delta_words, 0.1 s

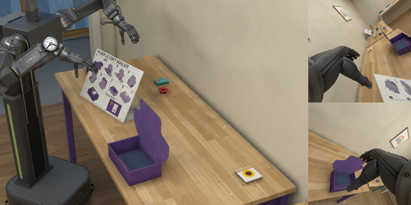R -306 921 1866, 33 94 -4, 94 -33 -9, 81, tips 12 -10 103, 18 89 104, 3 89 105, -11 90 102, -23 85 87. L -133 922 2229, 24 94 -25, -65 34 68, 81, tips 12 8 104, 18 -87 105, 3 -87 105, -10 -88 102, -24 -86 87. Base. Camera 2118, 0 50 87, 100 0 0

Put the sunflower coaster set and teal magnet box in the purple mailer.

R right 0 tipaway 0t500500500i500500501m500500500r500499500l499503498 L right 0 tipaway 0t500500499i500500500m500500500r500500500l500500500 B498523486
